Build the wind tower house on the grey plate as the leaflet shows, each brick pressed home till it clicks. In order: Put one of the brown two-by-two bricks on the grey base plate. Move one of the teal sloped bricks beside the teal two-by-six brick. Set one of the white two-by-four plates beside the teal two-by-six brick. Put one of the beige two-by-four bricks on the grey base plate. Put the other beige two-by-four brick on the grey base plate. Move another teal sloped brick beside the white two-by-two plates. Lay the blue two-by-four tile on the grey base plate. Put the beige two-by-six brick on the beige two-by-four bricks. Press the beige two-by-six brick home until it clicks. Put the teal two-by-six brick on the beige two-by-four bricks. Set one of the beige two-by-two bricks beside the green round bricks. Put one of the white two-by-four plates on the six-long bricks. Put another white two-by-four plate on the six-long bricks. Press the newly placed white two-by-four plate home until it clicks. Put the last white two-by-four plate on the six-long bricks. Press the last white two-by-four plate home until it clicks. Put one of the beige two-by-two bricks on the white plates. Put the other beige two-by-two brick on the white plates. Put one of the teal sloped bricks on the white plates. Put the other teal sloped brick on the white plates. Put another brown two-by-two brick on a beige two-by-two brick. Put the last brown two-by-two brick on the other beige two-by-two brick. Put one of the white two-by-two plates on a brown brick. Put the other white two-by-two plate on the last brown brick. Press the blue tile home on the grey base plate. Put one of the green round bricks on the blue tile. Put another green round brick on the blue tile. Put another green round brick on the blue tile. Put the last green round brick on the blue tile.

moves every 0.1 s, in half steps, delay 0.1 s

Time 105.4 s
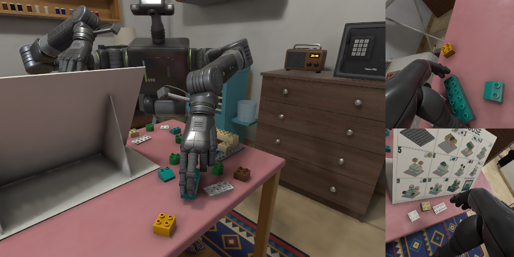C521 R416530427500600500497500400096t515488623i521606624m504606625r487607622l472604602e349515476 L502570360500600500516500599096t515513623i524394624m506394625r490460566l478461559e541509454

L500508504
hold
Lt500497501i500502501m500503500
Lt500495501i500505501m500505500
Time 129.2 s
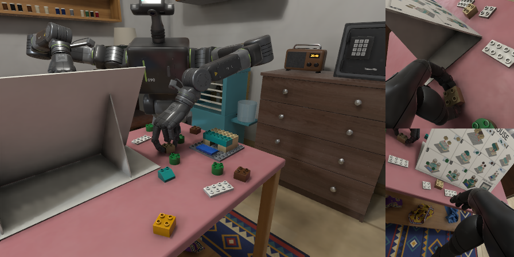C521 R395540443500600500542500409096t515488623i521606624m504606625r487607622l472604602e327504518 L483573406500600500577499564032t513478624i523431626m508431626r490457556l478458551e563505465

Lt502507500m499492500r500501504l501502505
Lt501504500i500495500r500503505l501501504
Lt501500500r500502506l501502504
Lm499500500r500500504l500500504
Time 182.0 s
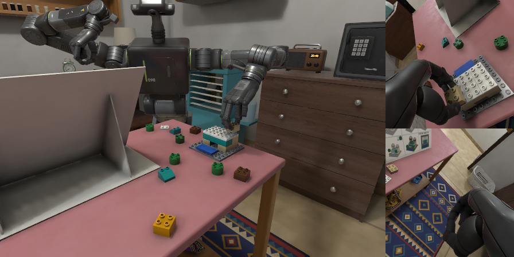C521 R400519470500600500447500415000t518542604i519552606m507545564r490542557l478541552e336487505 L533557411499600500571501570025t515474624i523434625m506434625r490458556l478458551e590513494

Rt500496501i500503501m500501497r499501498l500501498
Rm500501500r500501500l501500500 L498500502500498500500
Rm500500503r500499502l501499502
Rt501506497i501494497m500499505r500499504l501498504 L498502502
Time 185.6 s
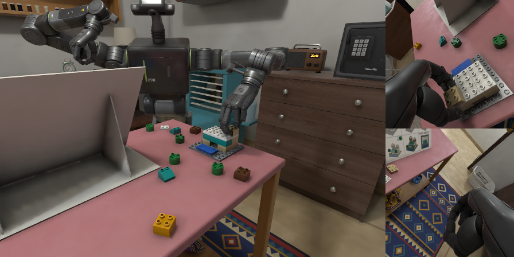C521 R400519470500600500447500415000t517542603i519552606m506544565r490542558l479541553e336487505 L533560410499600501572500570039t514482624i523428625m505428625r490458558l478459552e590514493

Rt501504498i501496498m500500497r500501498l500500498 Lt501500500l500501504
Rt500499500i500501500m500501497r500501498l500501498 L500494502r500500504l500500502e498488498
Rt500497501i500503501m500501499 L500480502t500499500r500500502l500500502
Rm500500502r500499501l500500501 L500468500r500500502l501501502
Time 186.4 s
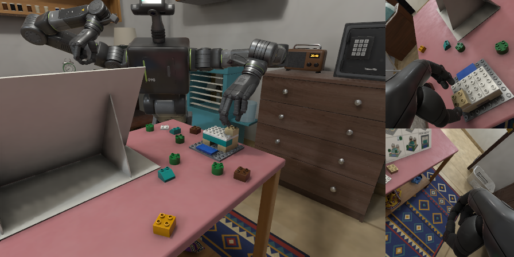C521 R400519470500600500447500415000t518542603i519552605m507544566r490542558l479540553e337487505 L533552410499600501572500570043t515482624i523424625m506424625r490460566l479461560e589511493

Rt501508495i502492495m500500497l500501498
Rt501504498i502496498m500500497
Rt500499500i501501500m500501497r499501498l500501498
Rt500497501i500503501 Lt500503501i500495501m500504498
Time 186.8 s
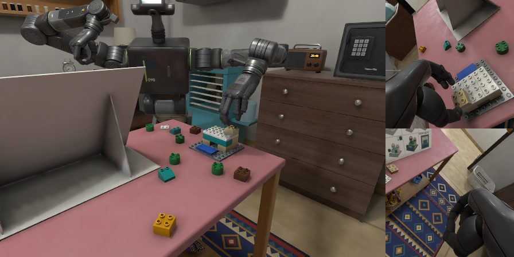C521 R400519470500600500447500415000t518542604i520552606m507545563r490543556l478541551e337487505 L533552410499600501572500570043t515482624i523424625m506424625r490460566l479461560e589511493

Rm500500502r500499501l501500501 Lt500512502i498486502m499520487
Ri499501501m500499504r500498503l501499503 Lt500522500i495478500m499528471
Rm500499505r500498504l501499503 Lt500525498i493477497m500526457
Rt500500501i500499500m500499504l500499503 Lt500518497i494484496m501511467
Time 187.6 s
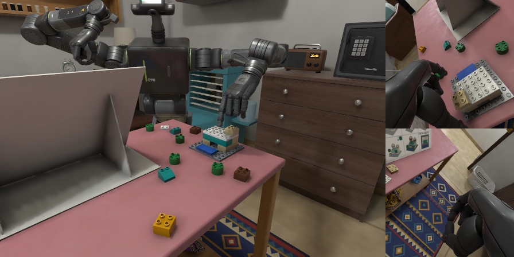C521 R400519470500600500447500415000t518540605i519554607m507544567r490542560l478540554e337487505 L533552410499600501572500570071t515512623i515394623m506456577r490460566l479461560e589511493

Rt501509495i501492495
Rt502516490i503486490m500500499r500500499
Rt502517490i503485490m500500497r500501497l501501498
Rt502512493i503489493
Rt501507496i501494497m500500497r500501497l500501498
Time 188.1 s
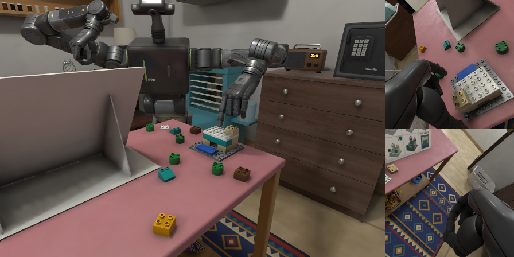C521 R400519470500600500447500415000t518542605i519552606m507544566r490542558l478541553e337487505 L533552410499600501572500570071t515512623i515394623m506457575r490460566l479461560e589511493

Rt501502498i501498499m500500497r500501498l500501498 L498484502
Rt500499500i500501501r500501498 L496460502
Rm500501500r499500500l501500500 L480426500498502500500
Rm500500503r500499502l501499502 L462402499500504500500t500496501i500504501e477458471
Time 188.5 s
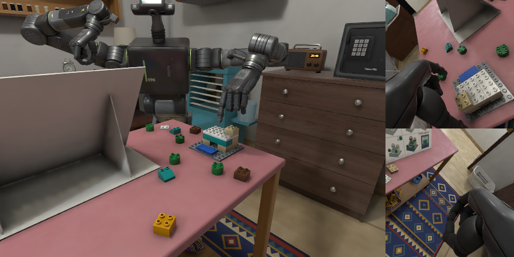C521 R400519470500600500447500415000t518541605i520552607m507544563r490543556l478542551e337487505 L533549410499600501572500570071t515512623i515394623m506457575r490460566l479461560e589510493

Rt500501499i500499499m500500504r500498503l501498503 L434396496500508498500t500488501i500514502e465450457
Rt501509495i502492495r500499503 L410408494500510498500t500483501i500519502e453450445
Rt502516489i503486489m500500501r500500501l500500501 L390428493500512500500t500486501i500516501e445452441
Rt503514490i502487490m500500497r500501498l500501498 L378444493500512500500t500487500i500513500
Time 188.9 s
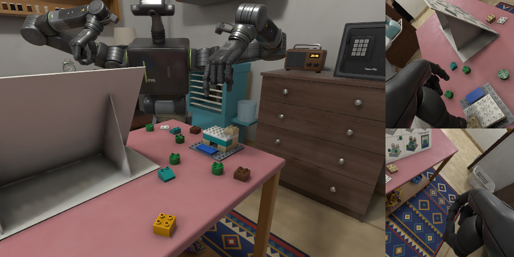C521 R400519470500600500447500415000t518542605i522551606m507544567r490542559l479540554e337487505 L518528409499600501576500565049t515498624i515410625m506457575r490460566l479461560e583502485

Rt502509494i499492495 L374460493500512500500t500493500i500505500m500500499
Rt502504498i501496498r500501497 L370470493498512500500t500499500i500501500
Rt502499500i501501500m500500497r500501498l500501498 L368472491498514500500t500497500i500502500e413466440
Rt501497501i500502501m500501498 L370472491498514500500t500491499i500510499r500500499l500500499e405462448
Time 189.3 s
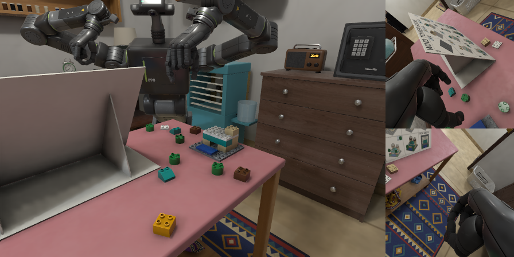C521 R400519470500600500447500415000t517542604i520552607m507544563r490543557l478541552e337487505 L492519407499600501581500558038t515491624i515418625m506456574r490460566l479461560e569494473

Rm500501501r500500501l500500501 L372470493498514500500t500501500i500501500r500501500l500499500e399466450
Rt500500499m500500504r500499503l501499503 L372472493498512500500t500499500i500499500r500501500e391472455
Rt502509495i502492495m500499505 L370470491500512500500r500500501e385474465
Rt503516490i503486490m500500502 L370470491500514500500r500499500e375478471
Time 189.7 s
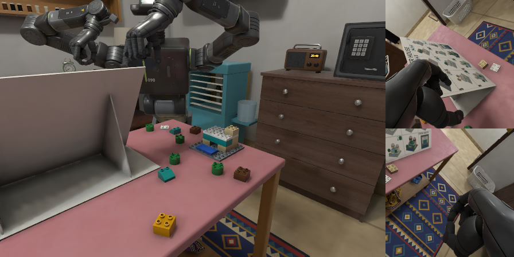C521 R399519470500600500447500415000t517540604i520553607m507544565r490542558l478541553e337487505 L465513405500600500586500550034t515488624i515421625m506457574r490460566l479461560e549488462

Rt503516490i502485489m500500499r500500499l500500499 L370478493498514500500e373486479
Rt502511493i499491494m500500497r500501497l500501498 L372490493498514502500e366494483
Rt503506497i501495497m500500497 L384510493498512502500l500501500
Rt502501499i501499499m500500497r500501498l500501498 L404532494498510500500
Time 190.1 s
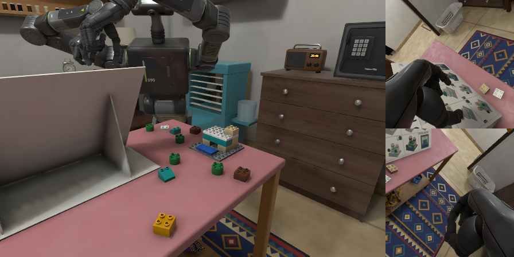C521 R399519470500600500447500415000t515542604i519551606m507544564r490543557l478542552e337487505 L438509403500600501591500541033t515486624i515420625m506457574r490460566l479460560e522484457

Rt502497501i500503501m500501497r499501498l500501498 L430550496498508500500
Rm500501500r499500500l500499500 L452560497
Rm500500503r500499502l501499502 L470568499498502502500
Rt501504498i501495498m500499505r500498504l501498504 L480574502e496530490
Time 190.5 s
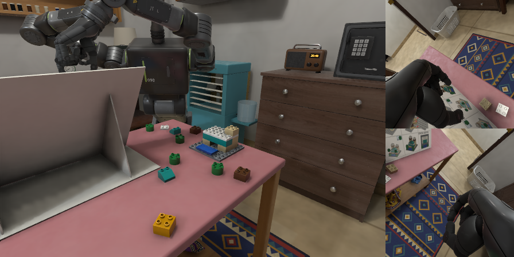C521 R399519470500600500447500415000t517540605i520554607m507545561r490543555l478542550e337487505 L425517402501600500593499537033t515486624i515420625m506457574r490459566l478461560e507490456

Rt502512493i503488493 L490576502e506530490
Rt503518489i503484489m500500501r500500501l500500501 L498576502e508532488
Rt502513492i503488492m500500497r500501497l500501498 L502578502500502500500e510534490
Rt501509495i502492495r500501497 L502578502
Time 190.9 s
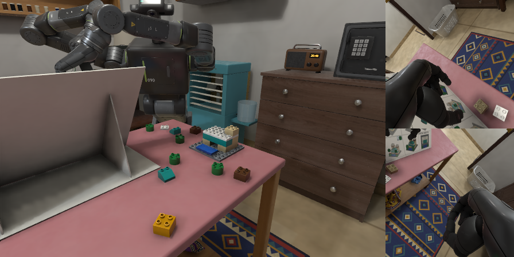C521 R399519470500600500447500415000t517542604i519552606m507544566r490542559l478540554e337487505 L422533402500600500593500537033t515486624i515420625m506457574r490459566l478461560e508497453

Rt501504498i502497498m500500497l500501498 L502578502
Rt500499500i501501500m500501497r500501498l500501498 L502578502
Rt500497501i500503501m500501499 L502578502
Rm500500502r500500501l501499501 L502578504e504532496
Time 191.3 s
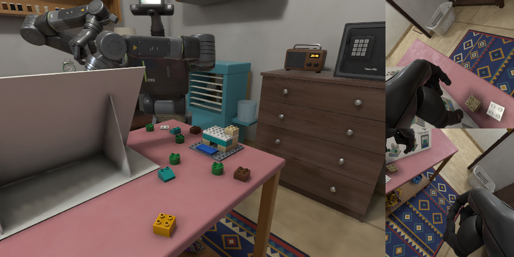C521 R399519470500600500447500415000t517542604i521553607m507544562r490543556l478542551e337487505 L422548401500600500593500536033t515486624i515420625m506457574r490459566l478461560e510504451

Rt500499500i499500500m500499505r500499503l501499503 L502572504
Rt501508495i501492495r500499504l501499503 L502562502
Rt502516490i503485490r500499502 L502542502
Rt503516490i504485490m500501499r500500499l500500499 L502520502
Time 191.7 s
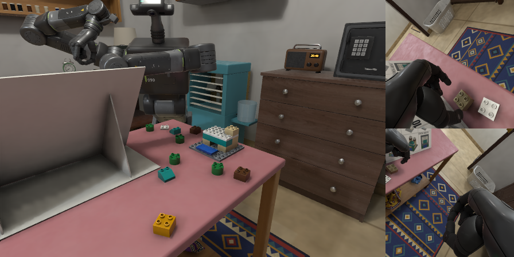C521 R399519470500600500447500415000t517542604i520552606m507544566r490542559l478541553e337486505 L422564402500600500593500536033t515486624i515420625m506457574r490459566l478461560e511511450

Rt502511494i502490494m500500497r500501497l500501498
Rt502506497i502494497m500500497
Rt501501499i501499499m500500497r500501498l500501498
Rt500497501i500502501m500501497r500501498l500501498
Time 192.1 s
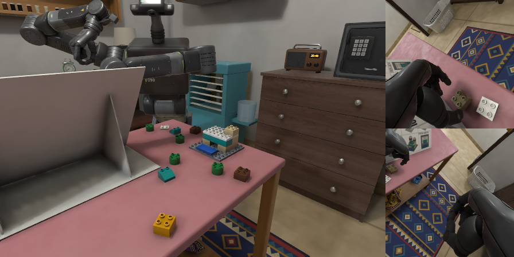C521 R399519470500600500447500415000t517542604i520552606m507544564r490543556l478542551e337486505 L422565402500600500593500536033t515486624i515420625m506457574r490459566l478461560e511513450

Ri498503501m500501500r499500500l501500500
Rm500500503r500499502l501499502 L504500502
Rt501505498i501496498m500499505r500498504l501498504
Rt502513493i502488493r500499503
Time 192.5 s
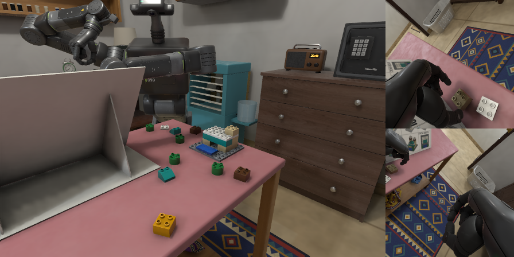C521 R399519470500600500447500415000t517539605i520554607m507545564r490542557l479541552e337487505 L422565402500600500593500536033t515486624i515420625m506457574r490459566l478461560e511513450

Rt503518488i503484488m500500501r500500501l500500501
Rt502513491i502488491m500500497r500501497l500501498
Rt502508495i502492495r500501497
Rt501504498i501496498m500500497l500501498 L502506502
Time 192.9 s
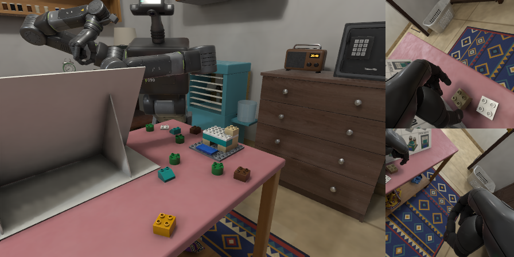C521 R399519470500600500447500415000t517542604i519552606m507544564r490542557l478541552e337487505 L422565402500600500593500536033t515486624i515420625m506457574r490459566l478461560e511513450

Rt501499500i501501500m500501497r500501498l500501498 L502520502500498500500
Rt500497501i500502501m500501499 L502534502
Ri500502501m500500502r500500501l501499501 L502536502500498502500
Rt500499500i500499500m500499505r500499503l501499503 L502528502
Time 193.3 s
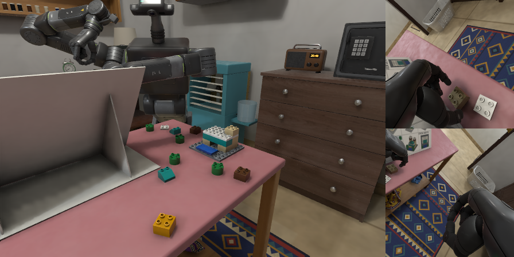C521 R399519470500600500447500415000t517540604i520554607m507545562r490543555l478542550e337487505 L422570402500600500593500537033t515486624i515420625m506457574r490459566l478461560e511515450

Rt502508495i502492495r500499504l501499504 L502516502
Rt503516490i503486490r500499502l500499502
Rt503516490i502486490m500501499r499500499l500500499
Rt502511494i500491495m500500497r499501497 Lt500496500i500504500
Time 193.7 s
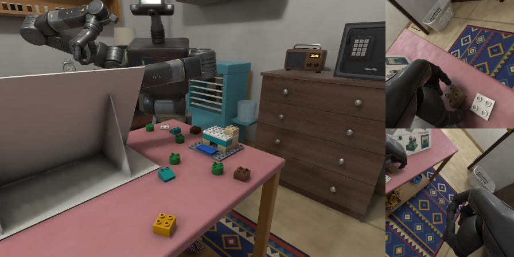C521 R399519470500600500447500415000t517542604i521551605m507544566r490542559l478541554e337486505 L422572402500600500593500537033t515486624i515420625m506457574r490459566l478461560e511517450

Rt502506497i501495497m500500497l500501498 Lt500495500i500505500
Rt502501499i501499499m500500497r500501498l500501498 Lt500495500
Rt501497501i500503501m500501497r500501498l500501498 Lt500496500i500505500
Rm500501500r501500500l501500500 Lt500496500i500504500
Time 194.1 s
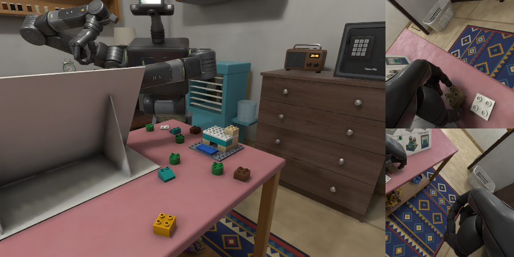C521 R399519470500600500447500415000t517542604i520552606m507545562r490543556l478542551e337487505 L422573402500600500593500537026t515482624i515425625m506457574r490459566l478461560e511517450

Rm500500503r500499502l501499502 Li500504500m500500501
Rt501505498i501496498m499499505r500498504l501499503 Lt500496500i500504500
Rt502513493i502488493 Lt500496500i500504500
Rt503518489i503484489m500500501r500500501 Lt500496500i500504500
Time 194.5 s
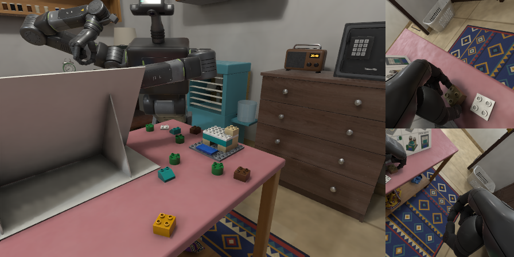C521 R399519470500600500447500415000t517540604i520554607m507545565r490542558l479541552e337487505 L422572402500600500593500537020t515478624i516429625m506457574r490459566l478461560e511517450

Rt502513492i502488492m500500497r500501497l500501498 Lt500498500i500502500
Rt502508495i502492495r500501497 Lt501485496i502516496m500500498r500500498l501499498
Rt501503498i501496498m500500497 Lt503471490i504528489m500500497r500500497
Rt501498500i501501500m500501497r500501498l500501498 Lt504465486i505534485m500500497l501500497
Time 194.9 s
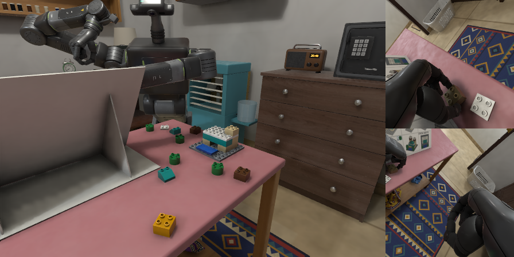C521 R399519470500600500447500415000t517542604i519552606m506544563r490542556l478542551e337487505 L422572402500600500593500537015t515475624i516432625m506457573r490459565l479461559e511517450

Rt501497501i501502501m500501499l500500499 Lt504467487m500500497r500500497l501500497
Ri500502501m500500502r500500501l501499501 Lt505466486i505533485m500500497r500500497
Rt500499500m500499505r500499503l501498503 Lm500500497r500500497l500500498
Rt501508495i501492495m500499505r500499504l501499504 Lm500500497r500500497l500500498
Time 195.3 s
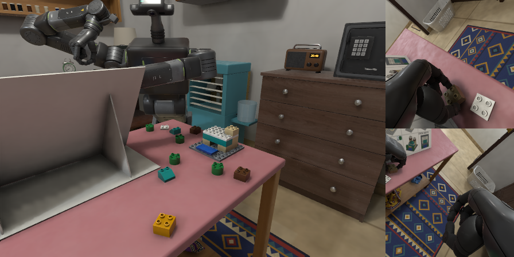C521 R399519470500600500447500415000t518540605i520554607m506545562r490543555l478542550e337487505 L422572402500600500593500537014t514474624i516433625m506457570r490460562l479461556e511517450

Rt502516490i503485490m500500502r500500502l500500502 L502500502
Rt503516490i503485489m500501499r499501499l500501499 L502484502m500500497r500499497l500499498
Rt502511494i501491494m500500497r500501497 L502458502e496470500
Rt502506497i502495497m500500497l500501498 L502424502m500500497l500499498e496450502
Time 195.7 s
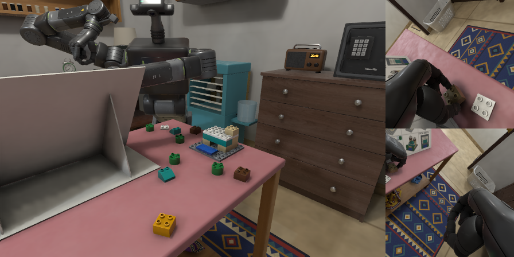C521 R399519470500600500447500415000t517542604i519552606m506545565r490543558l478541553e337487505 L422570402500600500593500537014t515474624i515433625m506457566r490459558l479460553e511516450

Rt501501499i501499499m500500497r500501498l500501498 L504394504m500499498r499499498e496442504
Rt501498501i500502501m500501497r499501498 L512378504e502436508
Rt500497501i498503501m500500501r499500500l500499500 L524374505500498500500
Rt500498501m500499503r500499502l501499502 L548384511500494500500m500499499r500498499l500499499
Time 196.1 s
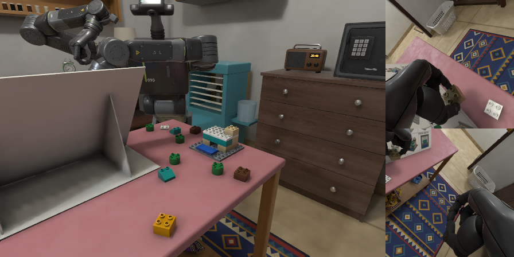C521 R399519470500600500447500415000t518541604i520553607m506545562r490544555l478542550e337486505 L423549402500600500593501537014t515474624i515433625m506456564r490458556l478459551e512505451

Rt501504498i501496498m500499505r500498504l501498503 L572394518500492500500
Rt502513493i503488493 L601420522502488500500e591446520
Rt503518489i503484489m500500501r500500501 L617444525502486500500
Rt502513492i503488492m500500497r500501497l500501498 L627470527502486500500
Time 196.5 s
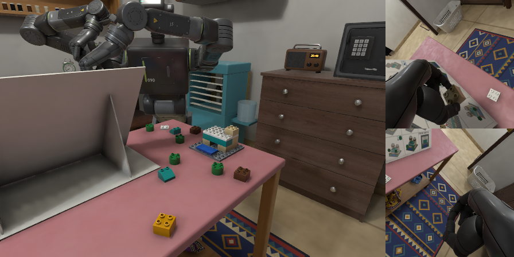C521 R399519470500600500447500415000t518542604i520552606m506544566r490542559l478540553e337487505 L436531404499600499591501542015t515474624i515433625m506455563r490457556l478458551e525494454

Rt501509495i502492495r500501497 L631484527500486500500e617488537
Rt501504498i502496498m500500497 L633494529500484498500e613490545
Rt500499500i501501500m500501497r500501498l500501498 L633498529502484498500e609498551
Rt500497501i500502501m500501499l500501499 L633500529502486500500e601508556
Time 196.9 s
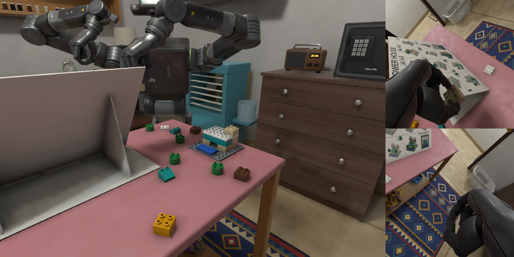C521 R399519470500600500447500415000t518542604i520552606m506544563r490542556l478541551e337487505 L465525410500600499585501553015t515474624i515433625m506455563r490457556l478458551e549490462

Rm500500502r500500501l501500501 L635500527502486500500e602516564
Rt500499500i499500500m500499504r500499503l501499503 L633502527502484500500e592520566
Rt501508495i501492495m500499504r500499504l501498503 L633504527502484498500e586522572
Rt502516490i503485490m500500502r500499502l500499502 L629516527500486498500e580526576
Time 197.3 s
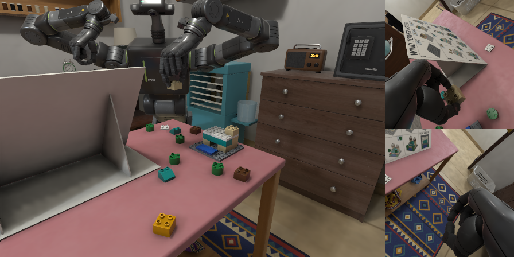C521 R399519470500600500447500415000t517540605i519554607m506544565r490542558l478541552e336487505 L492525416499600500579501562015t515474624i515433625m506455563r490457556l478458551e570493474

Rt503516490i504485490m500501499r500500499l500500499 L621532527500486498500e570534572
Rt502511494i503490494m500500497r500501497l500501498 L601546522500488500500e556538563
Rt502506497i502494497m500500497 L572556516502492500500e539534547
Rt501501499i501499499m500500497r500501498l500501498 L550564511e527530535
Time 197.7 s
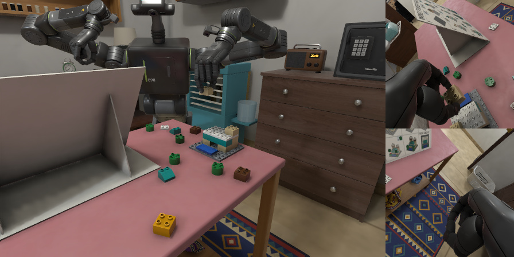C521 R400519470500600500447500415000t517542604i519552606m506544564r490542557l478541552e336487505 L515532420499600499573501568015t515474624i515433625m506455563r490457556l478458551e585500489

Rt500498501i500502501r500501498l500501498 L534568509500496498500
Rm500501501r499500500l501500500 L524572507
Rm500500503r500499502l501499502 L516574506
Rt501504498i501496498m500500505r500499504l501499504 L508572504
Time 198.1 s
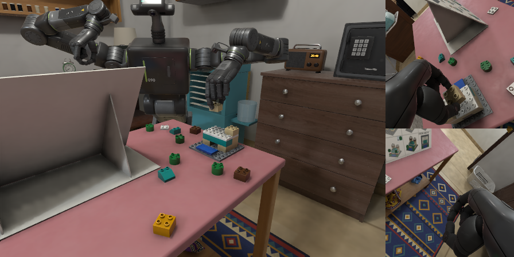C521 R400519470500600500447500415000t518540605i520554607m506545562r490543555l478542550e337487505 L521544421500600500571500570015t515474624i515433625m506455563r490457556l478458551e590506496

Rt502512493i502489493r500499503 L504564502
Rt503517488i503484488m500500501r500500501l500500501 L500542502500498500500
Rt502513491i503488491m500500497r500501497l500501498 L500518502
Rt501508495i502492495r500501497 L498504502500500500500
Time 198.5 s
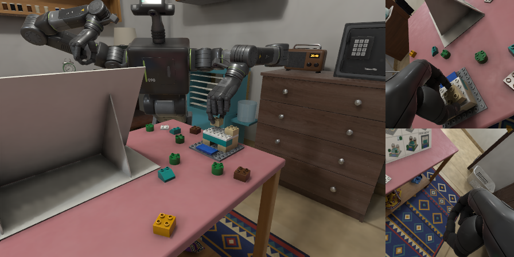C521 R400519470500600500447500415000t517542604i519552606m506544566r490542559l478541554e337487505 L522557422500600500571500571015t515474624i515433625m506455563r490457556l478458551e591511497

Rt501503498i502497498m500500497l500501498
Rt500498500i500501500m500501497r500501498l500501498
Rt500497501i500503501m500501499l500500499
Rm500500502r500500501l501499501 L500500502
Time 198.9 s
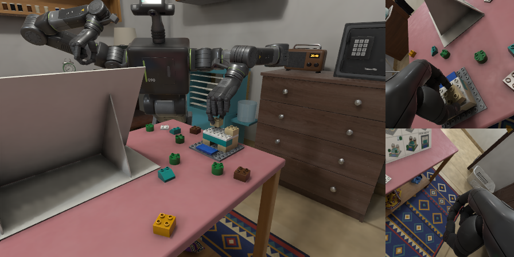C521 R400519470500600500447500415000t517541604i520553606m507545562r490543556l478542551e337487505 L522557422500600500571500570015t515474624i515433625m506455563r490457556l478458551e591511497

Rt500499500i500501500m500499504r500499503l501498503 L498500502
Rt502508495i502492495m500499504r500498504l501499503 L498500500
Rt502516490i503485490r500499502
Rt503517490i502485490m500500499r500500499l500501499
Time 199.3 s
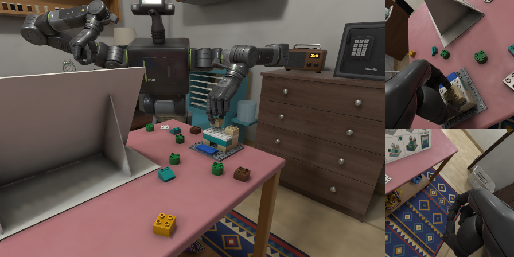C521 R400519470500600500447500415000t518541603i522552605m507544566r490542559l479541553e337487505 L522557422500600500571500570015t515474624i515433625m506455563r490457556l478458551e591511497

Rt502513492i501489493m500500497r500501497l500501498
Rt502508495i501492495
Rt502503498i501497498m500500497r499501498l500501498 L498502502500502500500
Rt501498501i500501501m500501497r499501498 L498502502500506500500
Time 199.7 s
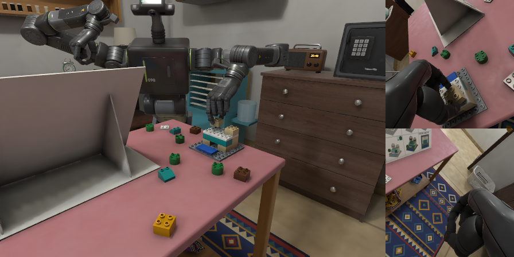C521 R400519470500600500447500415000t516542604i519552606m507544564r490542557l478542552e337487505 L522557422500600500571500570015t515474624i515433625m506455563r490457556l478458551e591511496

Rt501497501i500503501m500501499 L498502502500512502500
Ri500502501m500500502r500500501l501499501 L500504504500516502500
Rt501500500m500499505r500499503l501498503 L500504504500516502500
Rt501508496i501492496m500499505r500498504l501498503 L500504502500516500500
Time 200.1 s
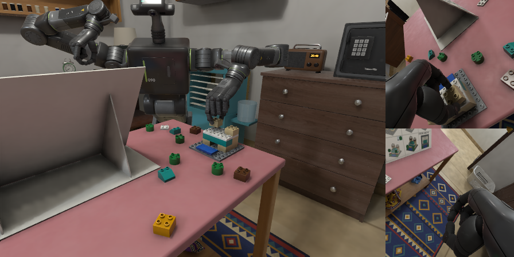C521 R400519470500600500447500415000t517540604i520554607m507545562r490543555l478542550e337487505 L522557422499600500576501565015t515474624i515433625m506455563r490457556l478458551e591511496

Rt502516490i503485490m500500502r500499502 L498504502500514500500e498494496
Rt502516490i503485489m500501499r500501499l500501499 L498508502500512500500
Rt502511493i502490493m500500497r500501497l500501498 L500510502500510500500
Rt502506497i502494497m500500497 L500514502
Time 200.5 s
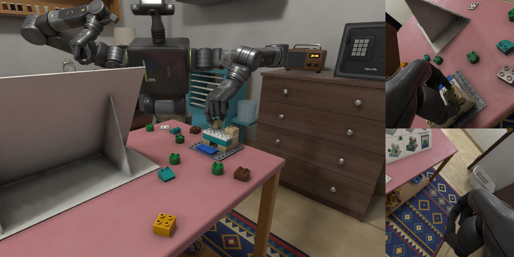C521 R400519470500600500447500415000t517542604i519552606m507545565r490542558l478541553e337487505 L522558422499600500583501556015t515474624i515433625m506455563r490457556l478458551e590511495

Rt501501499i501499499m500500497r500501498l500501498 L500512502
Rt500497501i500502501m500501497r500501498l500501498
Rm500500501r500501500l501500500
Rm500500503r500499502l501499502
